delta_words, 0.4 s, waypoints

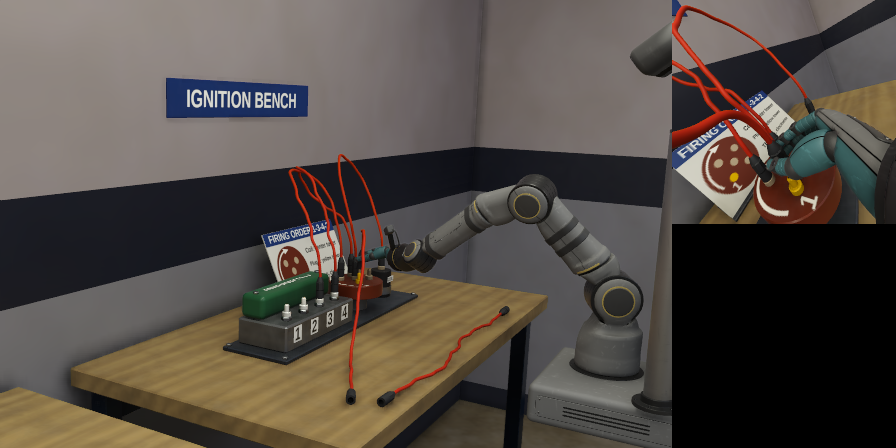R 80 402 1909, -89 29 36, 38 0 93, 12, tips 13 27 105, 18 50 105, 3 53 106. Base. Camera 556, 1 16 99, 100 -3 0

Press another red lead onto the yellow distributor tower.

R left 2 down 4 near 1 close 12t503516495i499492497m500492497 B500500500
